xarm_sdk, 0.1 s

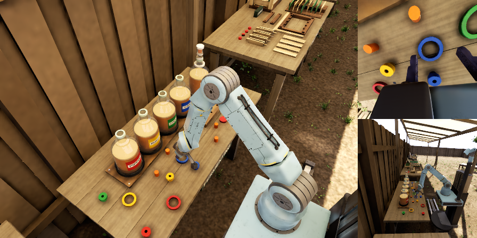R 539 -42 63, 34 -4 -94, -11 -99 0, 72. Base. Camera 146 491 1050, 39 -55 -74, -83 -56 -3
arm.set_servo_cartesian([538.8, -42.2, 63.1, 179.8, -19.8, -6.4])
arm.set_gripper_position(850)
base.move(0.0, 0.0, 0.0)

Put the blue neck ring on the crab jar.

arm.set_servo_cartesian([539.1, -41.7, 52.4, 179.8, -19.8, -6.4])
